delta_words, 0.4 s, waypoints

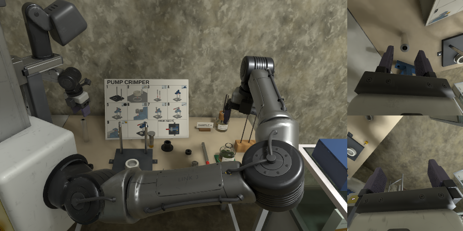R 239 404 636, 0 100 0, 90 0 -44, 94. L -387 591 966, 8 98 16, 90 0 -44, 49. Base. Camera 763, 3 52 85, 100 -6 0

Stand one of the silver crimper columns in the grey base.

R right 0 L down 48 near 1 tipaway 0 B500500500
